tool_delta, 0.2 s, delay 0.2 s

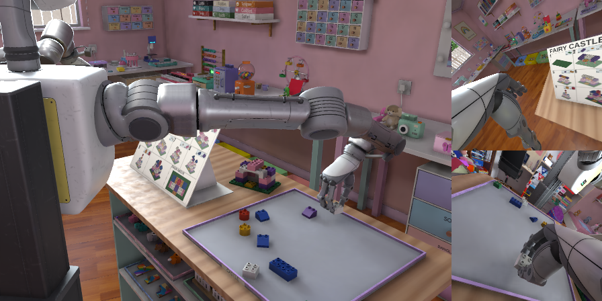R 323 575 1056, 0 100 0, -90 0 -44, 25, tips 15 29 134, 26 70 135, 5 70 135, -11 45 62. L -463 319 1332, 0 100 0, -10 0 -99, 104, tips 9 10 133, 25 -112 135, 6 -113 135, -11 -113 131. Base. Camera 634, 0 36 93, 100 0 0

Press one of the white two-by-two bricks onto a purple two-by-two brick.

R495501492500500499485t505542481i497478492m500480490r500501498 L500500500 B500500500
